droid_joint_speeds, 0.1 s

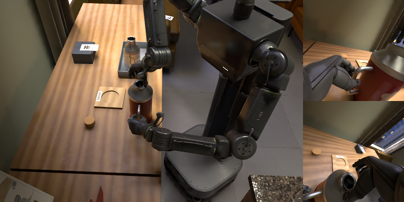R joints 138 5 -139 113 116 -77 157, 431 -123 243, 0 0 -100, 14 -99 0, 69, tips 9 1 104, 20 84 105, 3 82 106, -11 75 102, -23 76 92. L joints 33 20 -41 86 89 -56 11, 480 -54 111, -50 -71 -50, -82 58 0, 12, tips 13 -27 104, 18 -52 105, 4 -51 105, -10 -48 101, -23 -54 91. Torso joints 762. Base. Camera 824 533 964, -39 -55 -74, -83 56 2

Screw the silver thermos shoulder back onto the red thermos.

[-0.15, 0.10, -0.15, -0.28, -0.28, 0.04, -0.40, 0.04, -0.006, 0.033, 0.013, 0.000, 0.000, 0.000, 0.000, -0.013, -0.003, 0.000, 0.000, 0.000, -0.005, 0.010, -0.001, 0.01, -0.01, 0.00, -0.02, 0.01, -0.01, -0.01, 0.86, 0.000, 0.000, 0.000, 0.000, 0.000, 0.000, 0.000, 0.000, 0.000, 0.000, 0.000, 0.000, 0.000, 0.000, 0.000, 0.000, 0.000, 0.000, 0.00]
